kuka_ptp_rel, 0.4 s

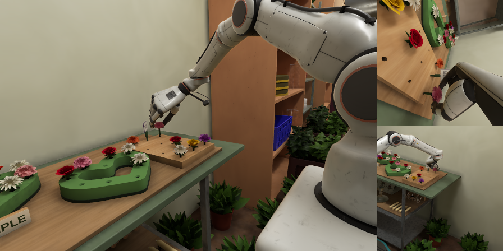R joints 29 54 62 -100 -71 43, 834 -224 103, 65 -8 -76, 12 99 0, 25, tips 22 34 176, 22 99 177, 9 62 96, -14 58 86, -30 57 77. Torso joints 516. Base. Camera 92 404 318, 64 -73 -24, -76 -65 -6

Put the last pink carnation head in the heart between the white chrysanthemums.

PTP_REL {A1 -2.03, A2 -12.18, A3 11.35, A4 -1.26, A5 1.69, A6 2.73}
GRIP(9.0)
SET_thumb({thumb_x -0.5, thumb_y 1.2, thumb_z 0.5})
SET_middle({middle_x 0.0, middle_y 0.1, middle_z -3.9})
SET_ring({ring_x 0.2, ring_y 0.8, ring_z -3.7})
SET_little({little_x -0.8, little_y 1.1, little_z -3.0})
